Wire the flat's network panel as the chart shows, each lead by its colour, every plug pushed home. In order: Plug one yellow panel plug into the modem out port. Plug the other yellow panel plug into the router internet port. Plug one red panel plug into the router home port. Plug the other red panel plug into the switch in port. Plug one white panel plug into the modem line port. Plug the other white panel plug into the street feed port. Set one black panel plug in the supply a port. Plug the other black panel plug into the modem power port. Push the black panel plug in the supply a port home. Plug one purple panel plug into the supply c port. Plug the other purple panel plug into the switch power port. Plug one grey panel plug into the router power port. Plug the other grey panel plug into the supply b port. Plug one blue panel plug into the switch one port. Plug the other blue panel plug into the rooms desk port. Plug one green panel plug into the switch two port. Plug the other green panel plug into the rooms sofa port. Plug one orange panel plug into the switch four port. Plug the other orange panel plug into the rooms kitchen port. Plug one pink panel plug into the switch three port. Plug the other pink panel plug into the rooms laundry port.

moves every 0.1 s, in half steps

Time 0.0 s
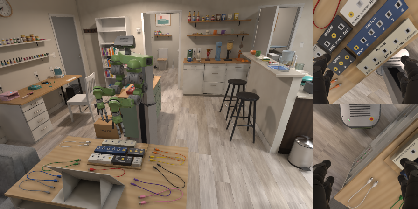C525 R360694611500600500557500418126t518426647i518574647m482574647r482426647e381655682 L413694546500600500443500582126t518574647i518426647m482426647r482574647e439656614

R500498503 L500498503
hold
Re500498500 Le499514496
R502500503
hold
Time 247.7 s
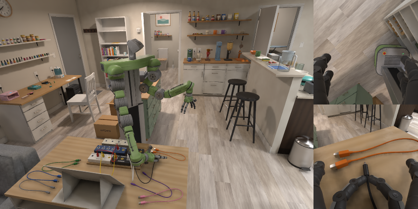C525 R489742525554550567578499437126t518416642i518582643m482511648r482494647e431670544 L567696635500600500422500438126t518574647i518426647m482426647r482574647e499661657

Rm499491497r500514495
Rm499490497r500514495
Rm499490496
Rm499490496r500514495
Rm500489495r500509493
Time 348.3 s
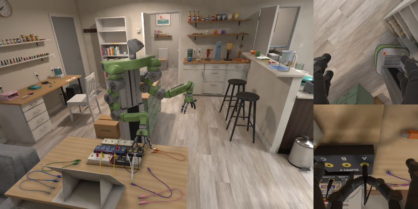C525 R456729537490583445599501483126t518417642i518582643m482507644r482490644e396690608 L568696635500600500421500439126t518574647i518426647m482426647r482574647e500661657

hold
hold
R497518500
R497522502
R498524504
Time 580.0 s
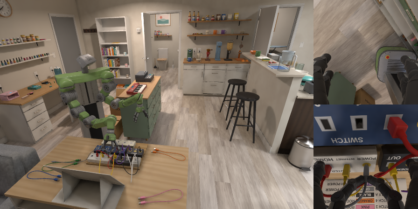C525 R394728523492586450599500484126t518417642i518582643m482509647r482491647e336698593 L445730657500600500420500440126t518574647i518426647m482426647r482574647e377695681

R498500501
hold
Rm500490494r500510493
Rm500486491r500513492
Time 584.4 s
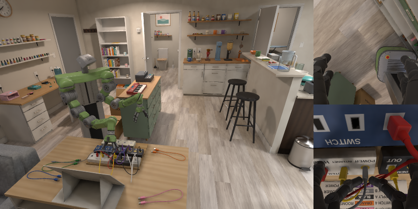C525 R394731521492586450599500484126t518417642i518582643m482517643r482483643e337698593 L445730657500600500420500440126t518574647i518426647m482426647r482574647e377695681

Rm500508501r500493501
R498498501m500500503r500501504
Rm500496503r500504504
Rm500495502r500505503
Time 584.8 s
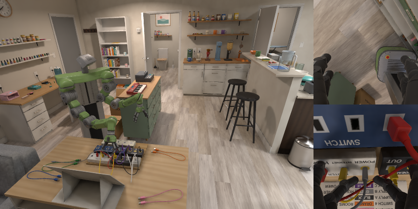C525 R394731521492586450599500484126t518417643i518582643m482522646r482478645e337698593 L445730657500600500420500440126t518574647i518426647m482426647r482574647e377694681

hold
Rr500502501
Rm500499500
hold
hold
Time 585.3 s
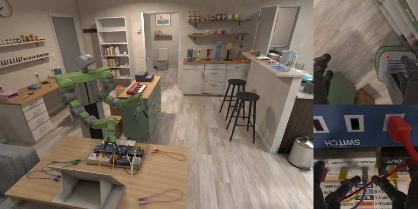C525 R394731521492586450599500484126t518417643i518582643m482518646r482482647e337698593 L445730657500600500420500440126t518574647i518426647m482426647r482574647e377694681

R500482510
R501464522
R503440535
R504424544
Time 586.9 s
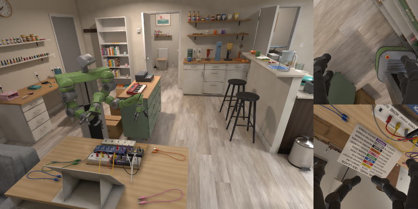C525 R363672536492555417586545522126t518417642i518582643m482518646r482482647e323694608 L445730657500600500420500440126t518574647i518426647m482426647r482574647e377695680

R375500486468480565500
R369518485477488568500
R370538483491498566500
R377554482504506564500
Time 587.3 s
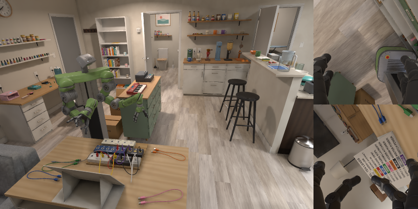C525 R337676533478538410555581521126t518417642i518582643m482518646r482482647e305706615 L445730657500600500420500440126t518574647i518426647m482426647r482574647e377695680

R384568482519514560500
R390576480529518558500
R399584479541522554500
R407588480552522552500
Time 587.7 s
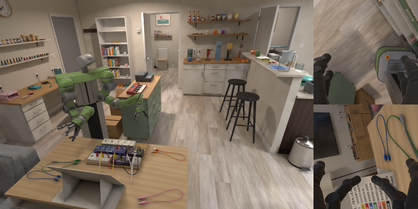C525 R315692529452543424523590536126t518417642i518582643m482518646r482482647e296709617 L445730657500600500420500440126t518574647i518426647m482426647r482574647e377695680

R418586478559522549500
R428584478563518543500
R439578477565516539500
R448572478568514537500
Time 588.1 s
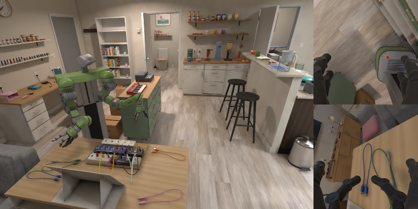C525 R300709525429552453504570571126t518417642i518582643m482518646r482482647e299708610 L445730657500600500420500440126t518574647i518426647m482426647r482574647e377695680

R455566478570512533500
R462562478570508529500
R472554478566506524500
R478546484561504520500e521464440 Le500502500
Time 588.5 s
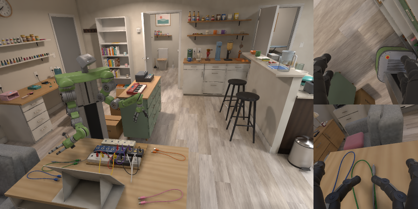C525 R293722521416551484499528596126t518417642i518582643m482518646r482482647e304704597 L445730657500600500420500440126t518574647i518426647m482426647r482574647e377695680

R486534488550502516500
R490526493540500511500
R492524496526500506500
R493520497517500503500
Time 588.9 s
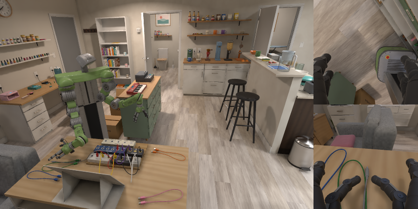C525 R291727519412547498499502600126t518417642i518582643m482518646r482482647e307698588 L445730657500600500420500439126t518574647i518426647m482426647r482574647e377695680

R497514500
hold
hold
hold
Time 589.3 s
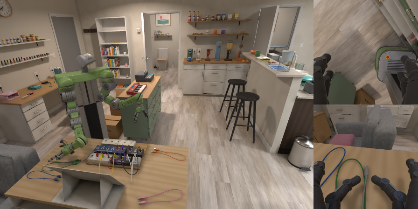C525 R290729519412547498498500600126t518417642i518582643m482518646r482482647e308698587 L445730657500600500420500440126t518574647i518426647m482426647r482574647e377695680

hold
hold
R501500502
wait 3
R488506501
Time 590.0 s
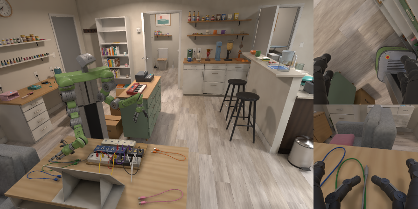C525 R291729519412547498498501600126t518417642i518582643m482518646r482482647e308698587 L445730657500600500420500440126t518574647i518426647m482426647r482574647e377695680

R478514501500504500500
R468522501500506500500
R461526501500508500500
R457530501500508500500
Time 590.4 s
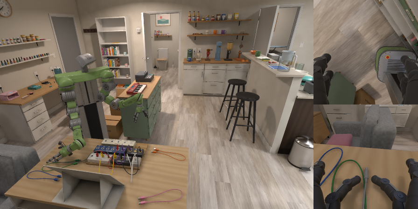C525 R285733519412547502502500600126t518417642i518582643m482518646r482482647e306701587 L445730657500600500420500440126t518574647i518426647m482426647r482574647e377695680

R460530499500506500500
R476530500
R490528503
R500522503
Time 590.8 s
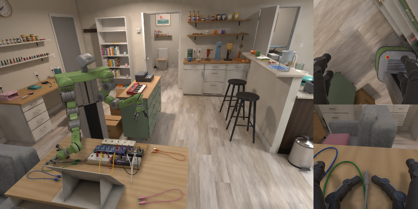C525 R280739519412547504505500600126t518417642i518582643m482518646r482482647e304703587 L445730657500600500420500440126t518574647i518426647m482426647r482574647e377695680

R501516502
R500508500
R498504501
hold
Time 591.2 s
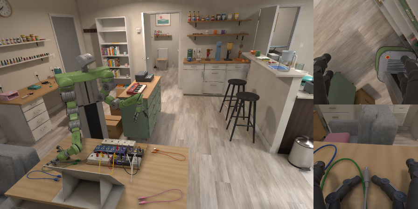C525 R280742519412547504505500600126t518417642i518582643m482518646r482482647e304704586 L445730657500600500420500440126t518574647i518426647m482426647r482574647e377695680

Rm500499501
Rm500490501r500509500
Rm500487501r500513500
Rm500487501
Rm500483498r500508499
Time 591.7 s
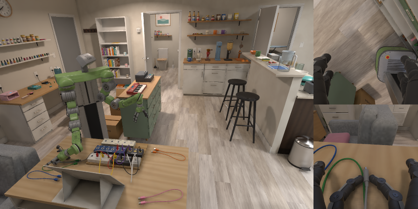C525 R280741519412547504505500600126t518417642i518582643m482513649r482488648e304704586 L445730657500600500420500440126t518574647i518426647m482426647r482574647e377695680

Rm500481494r500508498
Rm500481491
Rm500489493
Rm500495495r500510497
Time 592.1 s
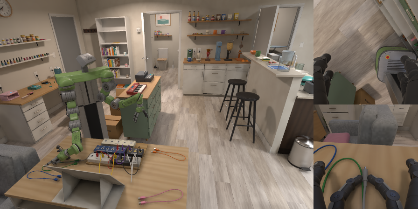C525 R280741519412547504505500600126t518417642i518582643m482510649r482487649e304704586 L445730657500600500420500440126t518574647i518426647m482426647r482574647e377695680

Rm500498496
Rm500498496
Rm500496495
Rm500492494
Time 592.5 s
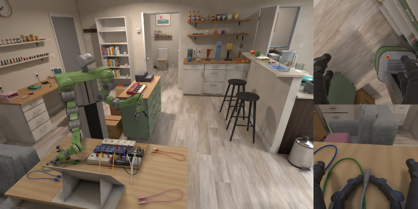C525 R280741519412547504505501600126t518417642i518582643m482513646r482488649e304704586 L445730657500600500420500440126t518574647i518426647m482426647r482574647e377695680

Rm500489495
Rm500486497
Rm500485499
Rm500487500
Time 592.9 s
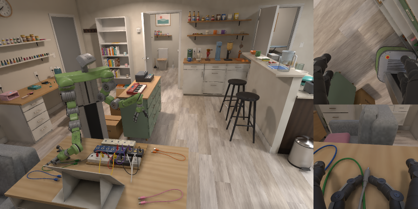C525 R280741519412547504505501600126t518417642i518582643m482511647r482488649e304704586 L445730657500600500420500440126t518574647i518426647m482426647r482574647e377695680

Rm500485499
Rm500484496
Rm500484492
Rm500490494
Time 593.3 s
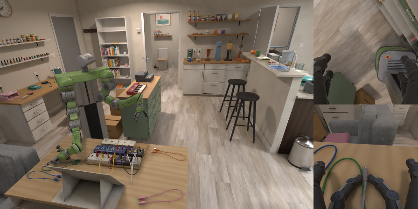C525 R280741519412547504505500600126t518417642i518582643m482510650r482487650e304704586 L445730657500600500420500440126t518574647i518426647m482426647r482574647e377695680

hold
Rm500500497
Rm500501496
Rm500501496
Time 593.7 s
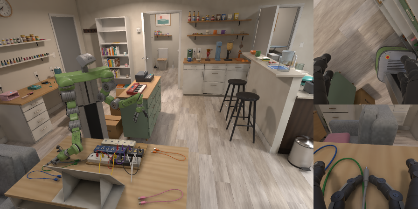C525 R280741519412547504505501600126t518417642i518582643m482513647r482488649e304704586 L445730657500600500420500440126t518574647i518426647m482426647r482574647e377695680

Rm500496495
Rm500491496
Rm500487498
Rm500486500
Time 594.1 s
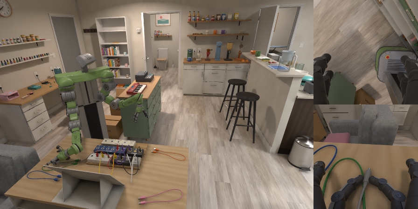C525 R280741519412547504505501600126t518417642i518582643m482512645r482489649e304704586 L445730657500600500420500440126t518574647i518426647m482426647r482574647e377695680

Rm500487501
Rm500486500
Rm500485497
Rm500484493
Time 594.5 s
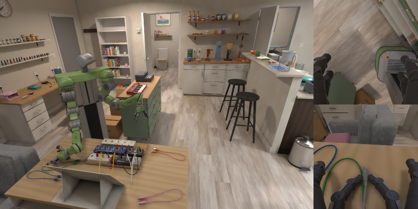C525 R280741519412547504505501600126t518417642i518582643m482510651r482487650e304704586 L445730657500600500420500440126t518574647i518426647m482426647r482574647e377695680

Rm500491494
R497500500m500498496e499510498
R498492501
R498482501m500498497
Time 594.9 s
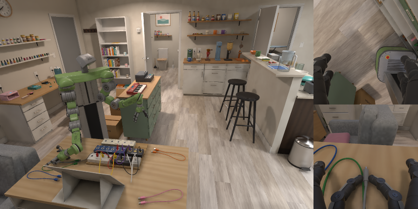C525 R280741519412547504505500600126t518417642i518582643m482512648r482488649e304705587 L445730657500600500420500440126t518574647i518426647m482426647r482574647e377695680

R498470501500502500500m500495496
R498472501m500491494
R500484503m500488493
Rm500485494
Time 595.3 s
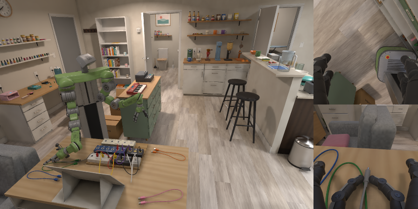C525 R280736519412547505505500600126t518417642i518582643m482512646r482489649e304703586 L445730657500600500420500440126t518574647i518426647m482426647r482574647e377695680

Rm500484494
hold
hold
R498498501
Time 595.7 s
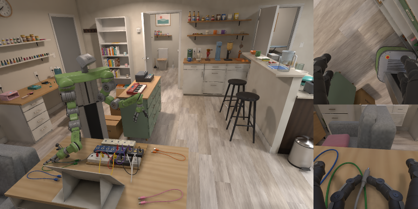C525 R280736519412547505505500600126t518417642i518582643m482508645r482486650e304703586 L445730657500600500420500440126t518574647i518426647m482426647r482574647e377695680

hold
R501502509500502500500
R508508521500506500500
R512514531500508500500
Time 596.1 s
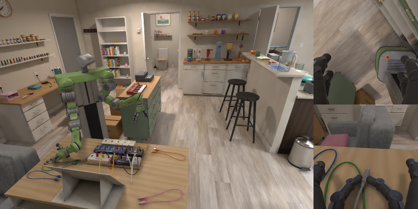C525 R281737521412547506507500600126t518417642i518582643m482508645r482485650e304703587 L445730657500600500420500440126t518574647i518426647m482426647r482574647e377695680

R512518531500510500500
R508520521500508500500
R503518510
R500512503
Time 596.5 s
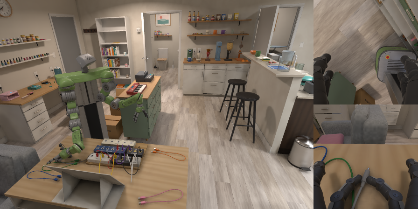C525 R283741525412547510512500599126t518417642i518582643m482508645r482485650e304702588 L445730657500600500420500440126t518574647i518426647m482426647r482574647e377695680

hold
Rm500502502
Rm500504504
Rm500504504
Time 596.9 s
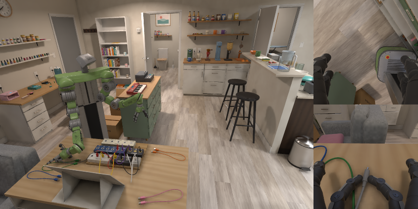C525 R283741525412547510512501599126t518417642i518582643m482512648r482488650e304702588 L445730657500600500420500440126t518574647i518426647m482426647r482574647e377695680

hold
Rm500512501r500487501
Rm500515499r500483500
Rm500512497r500483500
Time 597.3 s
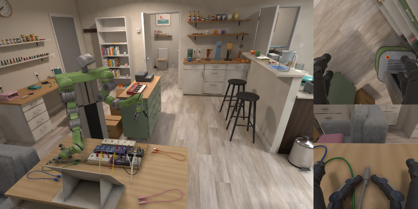C525 R283741525412547510512500599126t518417642i518582643m482520649r482482649e304702587 L445730657500600500420500440126t518574647i518426647m482426647r482574647e377695680

Rm500512496r500485500
Rm500506498r500489501
Rm500498501r500496503
Rm500493503r500505504
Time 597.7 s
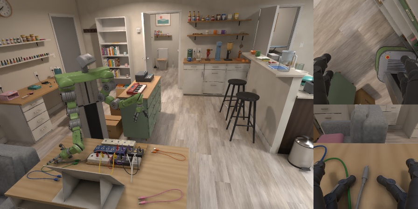C525 R283741525412547510512501599126t518417643i518582643m482529646r482471650e304702588 L445730657500600500420500440126t518574647i518426647m482426647r482574647e377695680

Rt500501500m500492502r500513503
Rr500516501
Rr500517498
hold
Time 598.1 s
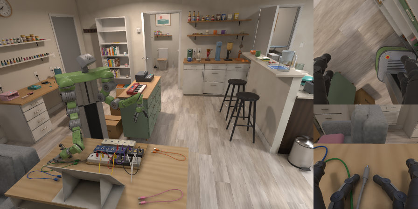C525 R283741525412547510512501599126t518418643i518582643m482522648r482481653e304702588 L445730657500600500420500440126t518574647i518426647m482426647r482574647e377695680

Rr500509498
hold
Rt500499500
hold
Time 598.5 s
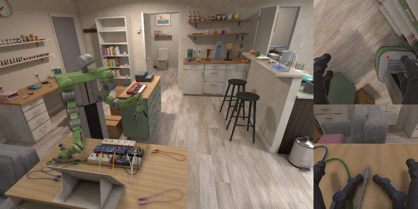C525 R283741525412547510512501599126t518418643i518582643m482521648r482486652e304702588 L445730657500600500420500440126t518574647i518426647m482426647r482574647e377695680

R497504502502502499500
R496502501502510499500
R491502501502520499500
R488504501502526499500
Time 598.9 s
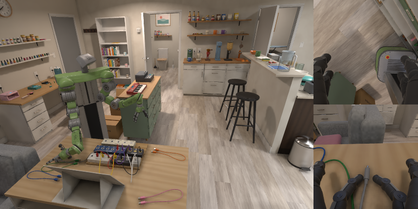C525 R282741525413547516519501598126t518417643i518582643m482521648r482488652e305697584 L445730657500600500420500440126t518574647i518426647m482426647r482574647e377695680

R488506501502524499500
R491506501502516499500
hold
hold
